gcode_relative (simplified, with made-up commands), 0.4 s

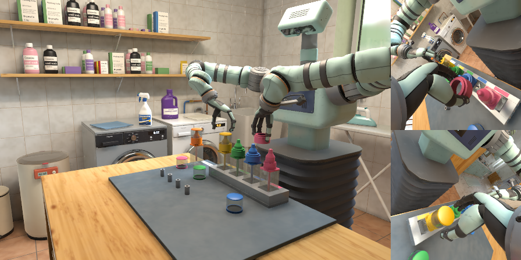R 331 -124 1078, 0 0 -100, -50 87 0, 61, tips 12 2 104, 18 76 106, 3 76 105. L 334 99 1085, 1 0 -100, 25 97 1, 44, tips 13 -10 105, 18 -67 105, 3 -67 105. Base. Camera 979 761 1284, -50 -84 -19, -86 51 0

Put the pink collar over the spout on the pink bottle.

T1 G91 G1 X58.9 Y-29.1 Z-17.9 A0.0 B0.0 C0.0 S63.7
T1 M100 (index) -0.6 1.7 -0.2
T1 M100 (middle) 0.0 1.6 -0.1
T2 G91 G1 X-12.3 Y21.8 Z-6.2 A-0.2 B-0.2 C0.0 S29.3
T2 M100 (thumb) -0.8 3.2 1.5
T2 M100 (index) 0.1 -2.2 0.8
T2 M100 (middle) 0.0 -1.3 0.5
